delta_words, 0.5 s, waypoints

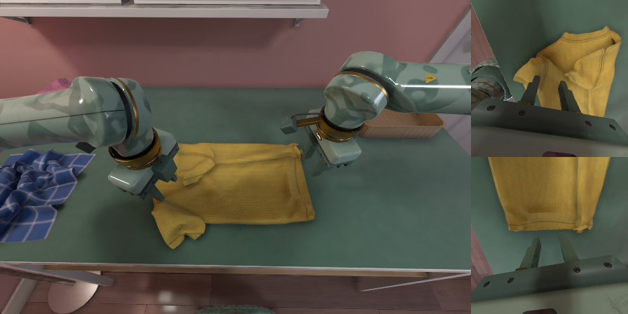R 177 360 267, 1 99 11, -23 -11 97, 37. L -148 358 205, 0 100 8, 38 -8 92, 38. Base. Head 0 52. Camera 456, 0 78 62, 100 0 0

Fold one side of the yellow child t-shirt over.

R right 1 up 2 near 1 tipnear 1 cw 3 tipleft 1 L left 1 up 1 near 1 tipnear 1 ccw 2 B500500500
